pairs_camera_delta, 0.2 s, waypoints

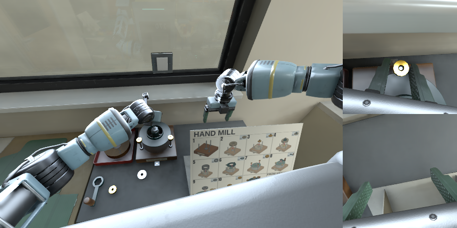R 215 24 646, 1 71 70, 100 -8 6, 98. L -91 23 705, 11 15 98, 98 12 -13, 32. Base. Head -12 45. Camera 1436, 0 -71 -71

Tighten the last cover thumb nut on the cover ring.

R: position x=+1 y=+0 z=+0 rotation rx=+0.1 ry=+0.0 rz=+0.0 | L: position x=+3 y=+0 z=+0 rotation rx=+0.0 ry=-16.6 rz=-16.6 | base forward=+0 left=+0 turn_left=+0.0 | head pan=+0.1 tilt=+0.0
